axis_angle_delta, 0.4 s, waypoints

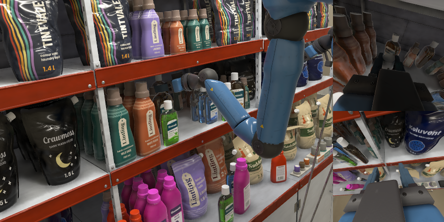R 547 -209 569, 72 35 -60, 44 -90 0, 57. L 553 449 552, 77 61 -21, 62 -78 0, 32. Base. Camera -627 782 810, 92 -27 -28, -31 -95 -8

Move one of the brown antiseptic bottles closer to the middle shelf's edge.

right position: -0.1 -0.1 0.0
left position: -0.8 -0.4 0.4; rotation: 0.70 -0.71 0.07 0.2; gripper: 2.3
base: 0.0 0.0 0.0
